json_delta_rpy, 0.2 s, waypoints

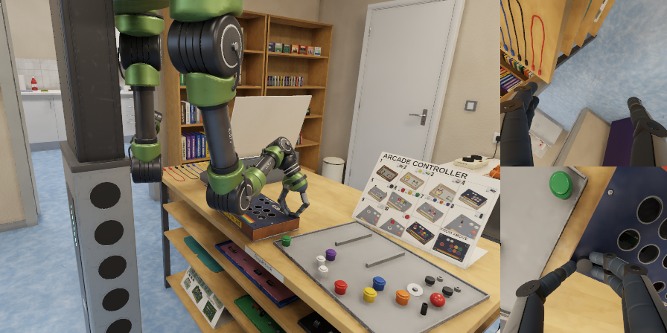R 509 -64 875, -1 0 -100, -48 88 1, 19, tips 0 -19 144, 12 17 146, -12 17 146. L 165 595 941, 16 53 -83, -85 -36 -39, 126, tips 0 75 145, 12 -74 147, -12 -74 147. Base. Camera -235 -837 1366, 55 78 -29, 82 -57 4

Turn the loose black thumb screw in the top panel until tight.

{"right": {"position": {"x": 1.0, "y": -0.3, "z": 0.5}, "rotation": {"roll": -0.1, "pitch": -0.4, "yaw": 19.5}, "grip": 0.03, "thumb": {"thumb_x": 0.0, "thumb_y": 11.0, "thumb_z": -3.0}, "index": {"index_x": 0.0, "index_y": -9.0, "index_z": -2.0}, "middle": {"middle_x": 0.0, "middle_y": -9.0, "middle_z": -2.0}}, "left": {"position": {"x": 0.2, "y": -0.1, "z": 0.1}, "rotation": {"roll": 0.1, "pitch": 0.0, "yaw": 0.0}}, "base": {"forward": 0.2, "left": 0.2, "turn_left": 0.0}}
